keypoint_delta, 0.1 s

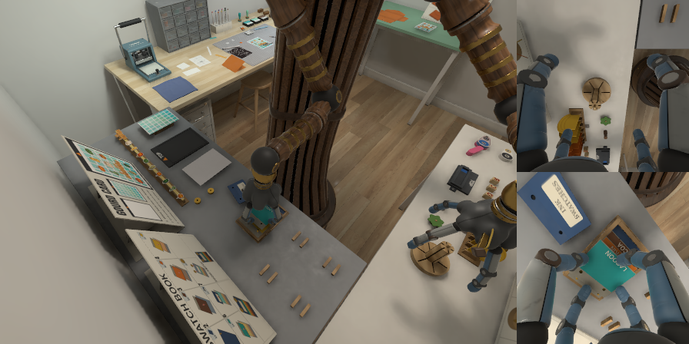R 33 808 461, 0 100 0, 71 0 -70, 79, tips 0 -48 179, 46 0 179, 0 50 179, -46 0 179. L 556 645 273, 0 100 0, -100 0 -1, 195, tips 0 110 179, 110 0 179, 0 -110 179, -110 0 179. Base. Camera 859, 2 78 62, 100 -3 0

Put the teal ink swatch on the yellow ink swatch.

R491501483510499490489499510t500505499i495500499m500492498r507500498 L499500499501501501501501501 B500500500
